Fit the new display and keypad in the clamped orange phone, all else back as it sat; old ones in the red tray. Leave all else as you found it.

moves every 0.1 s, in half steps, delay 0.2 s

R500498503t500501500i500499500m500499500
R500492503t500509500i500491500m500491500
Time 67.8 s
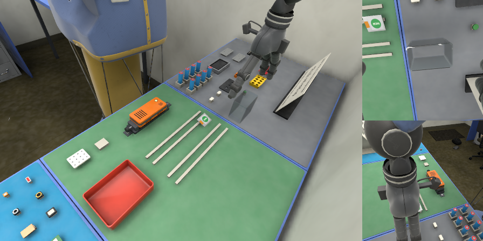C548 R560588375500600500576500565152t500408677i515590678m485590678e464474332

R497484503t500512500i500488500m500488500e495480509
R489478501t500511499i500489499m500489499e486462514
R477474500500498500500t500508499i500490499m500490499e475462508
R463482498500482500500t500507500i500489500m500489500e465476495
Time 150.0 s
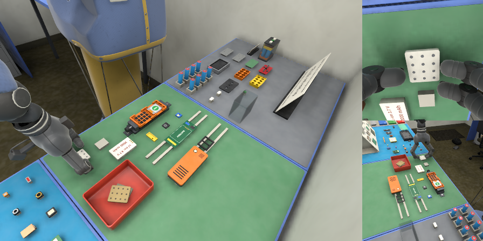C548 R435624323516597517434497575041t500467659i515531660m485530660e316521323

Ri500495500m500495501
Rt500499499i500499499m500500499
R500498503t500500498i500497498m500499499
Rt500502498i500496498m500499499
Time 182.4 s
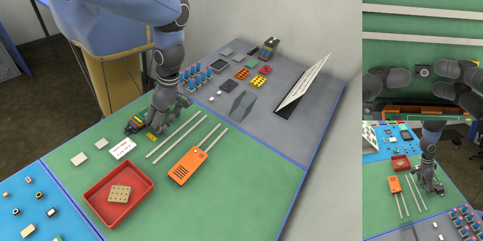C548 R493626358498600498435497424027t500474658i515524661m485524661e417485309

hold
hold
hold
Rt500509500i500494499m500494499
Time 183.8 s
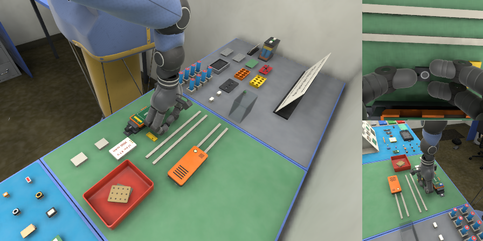C548 R493627358498600497434497425014t500481658i515518660m485518659e418486309

hold
hold
R500492503
R500488503
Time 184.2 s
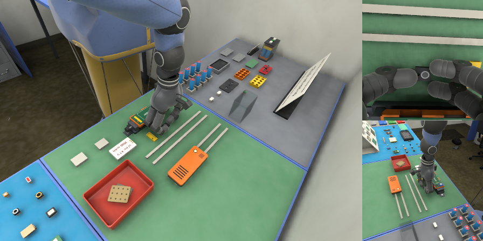C548 R493627358498600497434497425013t500482659i515518660m485518660e418486309

R499480504
R499472507
R495460519
R489454532
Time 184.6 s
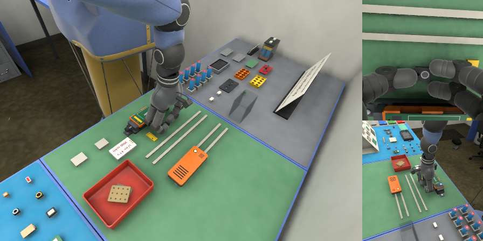C548 R493624358498600497434497425013t500482659i515517660m485518660e416483310

R483458553503498500500e491472511
R477468566e500476510
R482484557e509490505
R487502538e510508498
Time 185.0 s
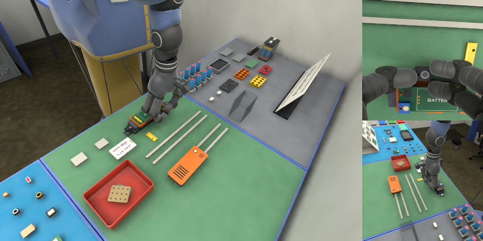C548 R489615369499600498435498424013t500482659i515517660m485518660e416477312

R495512519e505512494
R498512509e501510493
R499506504
hold
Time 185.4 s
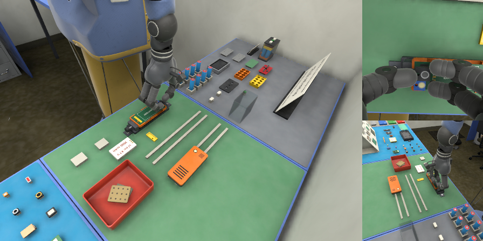C548 R488616374499600499435498424013t500482659i515517660m485518660e419478313

hold
R500498503503498500500
R503500503
R503504503502498501500
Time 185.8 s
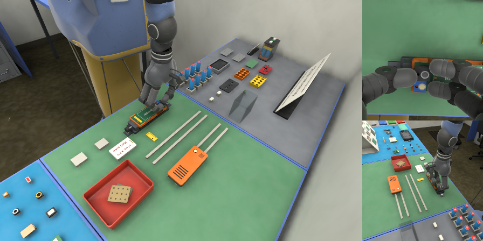C548 R487617374498600499435499424013t500482659i515517660m485518660e418478312

R502504501
R500504503
R500506503
R500508503
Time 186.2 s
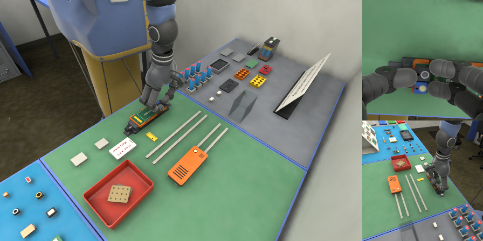C548 R488618374498600500436499423013t500482659i515517660m485518660e419479312

R500510503
R500512503
R500516503
R502520501
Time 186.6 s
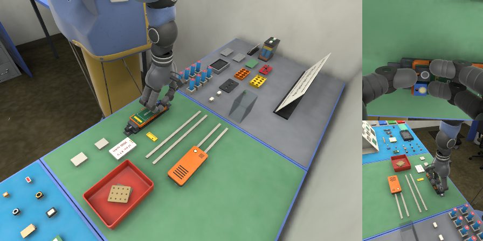C548 R488619374498600500436499423014t500482658i515518660m485518660e419480311

hold
hold
R500512500
R500506500
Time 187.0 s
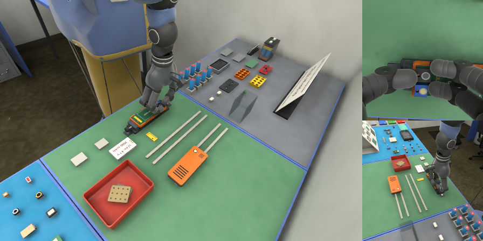C548 R488619374498600500436499423014t500482657i515518660m485518660e420481311

R499502502
R499500502
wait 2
R502498501t500506497i500494497m500494497
Rt500501500i500499500m500499500
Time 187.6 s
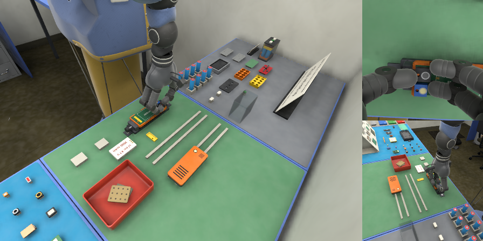C548 R488619374498600500436499423014t500482658i515518661m485518660e419481311

Rt500498500i500501500m500501500
Rt500497500i500503500m500503500
Rt500497500i500504500m500504500
Rm500503500
R499490504t500499500
R499482502t500499500i500502500
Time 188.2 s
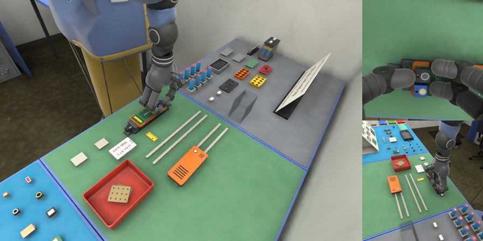C548 R488619374498600500436499423020t500479658i515521660m485521660e419481311

R498474490i500501500e470484502
R494472472t500499501i500500499e456486500
R488488442i500499500e438504488
R483512412497502500500e429524479
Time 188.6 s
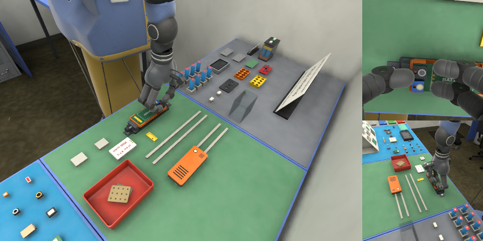C548 R487614369498600500436499423021t500478658i515522660m485522660e414477312

R481524400e429532479
R481526405497502500500e437532483
R487528433496502499500
R493532464
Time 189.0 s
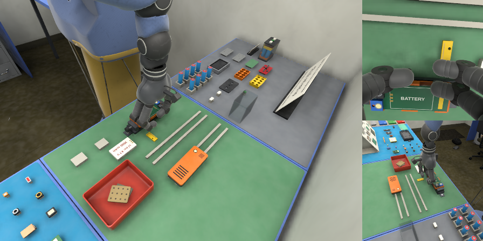C548 R483619351498600500435499424022t500477659i515521660m485522660e399483308

R498528486
R501518498
R500508503
hold
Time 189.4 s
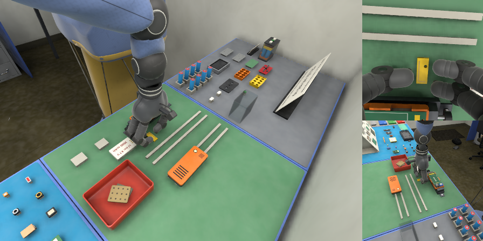C548 R482625345498600498435498424022t500477659i515521660m485522660e398487306

hold
hold
R500502503t500504500i500495500m500495500
R500506503499500502500t500505500
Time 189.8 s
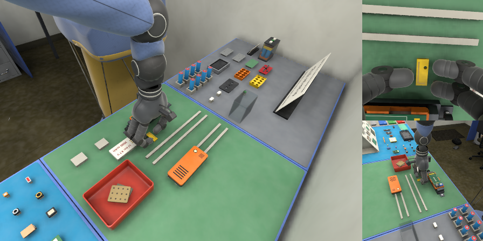C548 R482626345498600498435498424022t500477659i515521660m485522660e398487306

R502504501i500495500m500495500
Rt500503500i500495500m500494500
R500498503t500503500i500495500m500495500
Rt500503500i500495500m500495500
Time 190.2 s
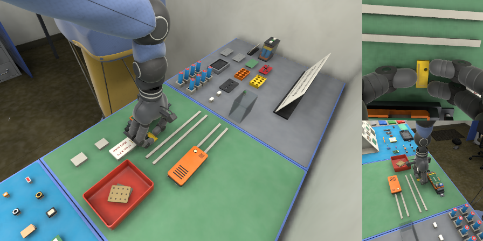C548 R482627345498600498435497424010t500483659i515515660m485515661e400488306

Rt500499499i500499499m500499499
Rt500502498i500498498m500497498
Rm500498498
R500496503t500505498i500497499m500497499
R500492503i500496499m500496499
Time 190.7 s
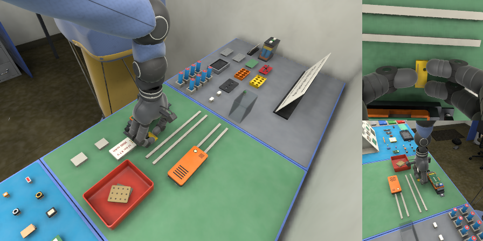C548 R482627345498600498435497424009t500482659i515514660m485513660e400488306

R500488503
R500480503t500506497i500495498m500495498
R499470504
R488456511t500507496i500494497m500494497e474474510
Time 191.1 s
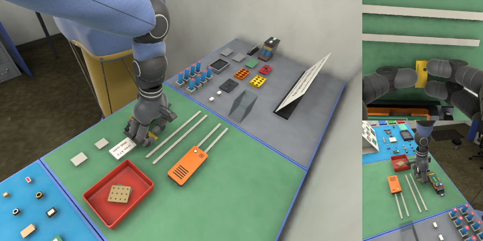C548 R482625345498600498435497424008t500482659i515513661m485513661e399487307

R477446522e464468512
R456452539503498500500t500508496m500493497e450478511
R441468550e444490506
R449490544t500509495i500493496m500493496e462502500
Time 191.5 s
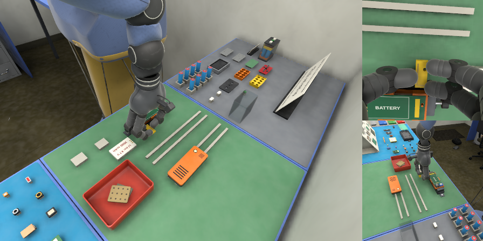C548 R479616348498600498435497424008t500482659i515513661m485513661e391481309

R469508529e479510494
R487516516502502501500t500510494i500492496m500492496
R497514507
R499506504502500501500t500511493i500491495m500491495
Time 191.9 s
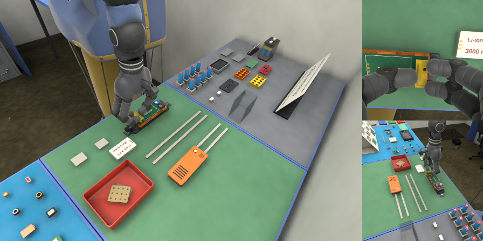C548 R469615356499600499435498424008t500483659i515513661m485513661e387481309

R500500503
hold
Rt500513493i500490495m500490495
R500498503498500499500
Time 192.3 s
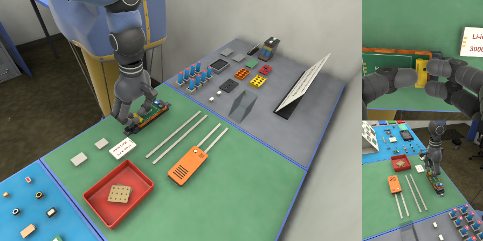C548 R469617357498600500435499424008t500483659i515513661m485513661e387482309

R499502504493500499500
R499506507488500498500
R502506507491500498500
R502506504
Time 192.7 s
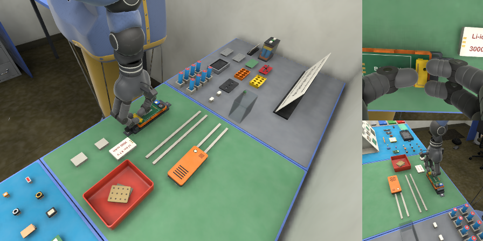C548 R469618357499600495435495424008t500483660i515513661m485513661e391482309

R500508503t500513491i500489494m500489494
R500512503
R500514503
R500518503
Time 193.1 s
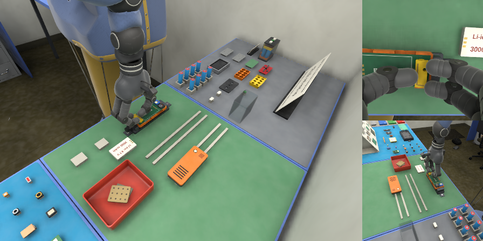C548 R469618357500600494435495424008t500482659i515513660m485513660e392482309

R500522503
R500524503
R500522503
R500498503500500500500t500512495i500489496
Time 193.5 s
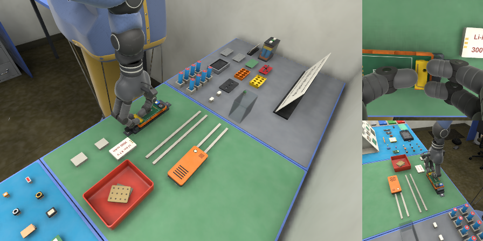C548 R469619357500600494435495424009t500483657i515514659m485513658e392483308

hold
R500502503
Ri500493497m500493498
Rt500514491i500494498
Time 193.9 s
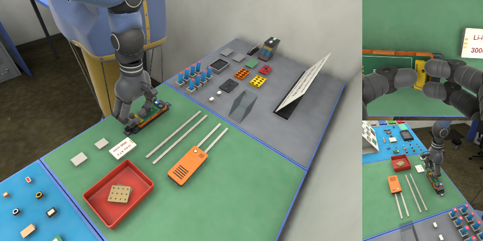C548 R469618357500600494435495424006t500482660i515510658m485509657e391482308

hold
R500504503
R502502504
R502500507
R504502508
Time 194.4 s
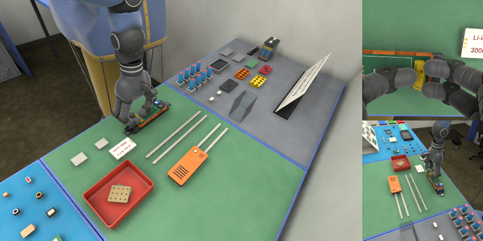C548 R469618357500600494435495424005t500482660i515510658m485510657e391482309

R505502509t500515490i500494499m500495500
R507502511
R505502509
R504502508
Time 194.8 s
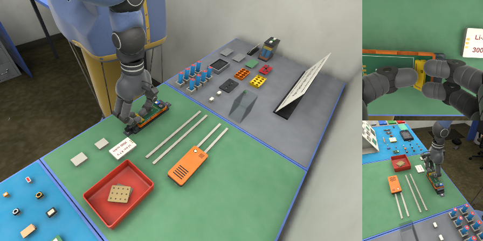C548 R470618358499600494435495424005t500483660i515511658m485510657e393482309

hold
Rt500515488
hold
R500498503
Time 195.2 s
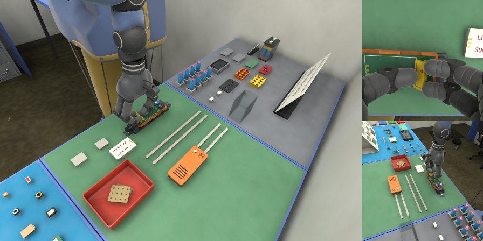C548 R470618358499600494435495424005t500483660i515511658m485510658e394482309

hold
hold
hold
Rt500511492i500496499m500496500
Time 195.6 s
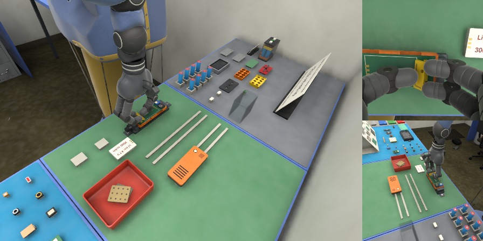C548 R470618358500600494435495424005t500483661i515511659m485510658e394482309

Rt500503498i500499500m500499500
Rt500499500i500501500m500501500
Rt500498500i500502500m500502500
Rt500496500i500504500m500504500
Rt500495499i500505500m500505500
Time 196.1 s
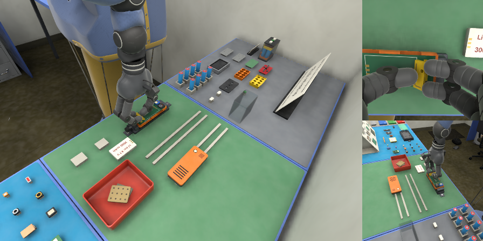C548 R470618358500600494435495424007t500482661i515511659m485511658e393482309

Rt500494499i500508501m500508501
Rt500497499i500507501m500507502
Rt500499499
Rt500501499m500503501
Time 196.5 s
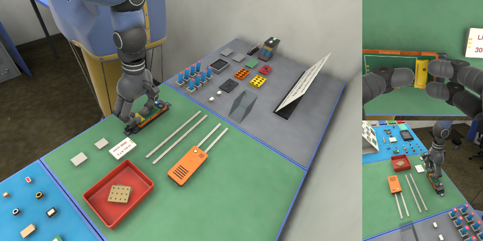C548 R470618358500600494435495424019t500476660i515518659m485517659e394482309

hold
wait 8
R500496503
R502496504
hold
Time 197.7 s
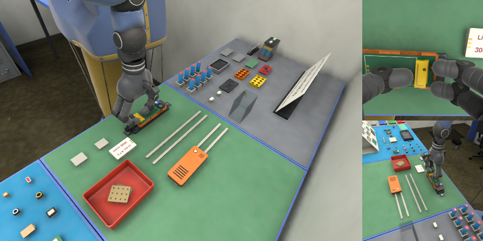C548 R470618358500600494435495424022t500477659i515521660m485521660e394482309

hold
hold
R500500503504502501500
R499502504507506503500
R499502504
